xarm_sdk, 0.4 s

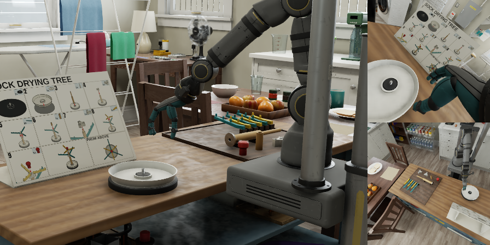R 411 191 128, -4 17 -99, 98 21 0, 59, tips 13 3 105, 18 75 105, 3 74 105. Base. Camera -724 1235 495, 69 -69 -21, -70 -71 2
arm.set_servo_cartesian([411.2, 190.6, 127.7, -180.0, -9.9, 102.4])
arm.set_gripper_position(618)
arm.move_thumb(13.0, 3.4, 104.6)
arm.move_index(17.9, 74.8, 105.5)
arm.move_middle(3.3, 74.4, 105.1)
base.move(0.0, 0.0, 0.0)

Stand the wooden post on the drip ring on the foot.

arm.set_servo_cartesian([439.6, 126.0, 139.9, -179.8, -16.5, 98.3])
arm.set_gripper_position(526)
arm.move_thumb(13.1, 7.7, 104.6)
arm.move_index(17.9, 70.8, 105.5)
arm.move_middle(3.3, 70.4, 105.1)
base.move(0.0, 0.1, 0.0)
